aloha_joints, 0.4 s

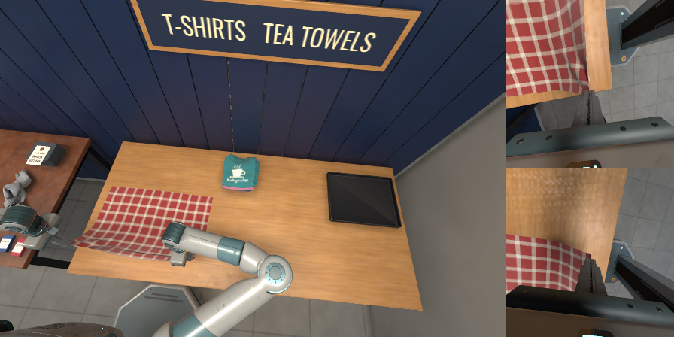R joints 93 57 -94 138 -83 89 -9, 381 -255 934, -14 0 -99, -99 0 14, 2. L joints 93 59 -94 139 -83 89 -10, 380 263 934, -14 0 -99, -99 -1 14, 2. Torso joints 680. Base. Camera 278 -496 1970, 47 2 -88, 10 -99 4
[1.626, 1.024, -1.649, 2.418, -1.442, 1.552, -0.173, 0.02, 1.616, 1.000, -1.641, 2.413, -1.441, 1.553, -0.161, 0.01, 0.680, 0.000, 0.000, 0.000]

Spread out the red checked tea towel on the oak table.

[1.656, 1.000, -1.624, 2.343, -1.401, 1.581, -0.221, 0.00, 1.647, 0.987, -1.616, 2.347, -1.408, 1.579, -0.211, 0.00, 0.680, 0.000, 0.000, 0.000]
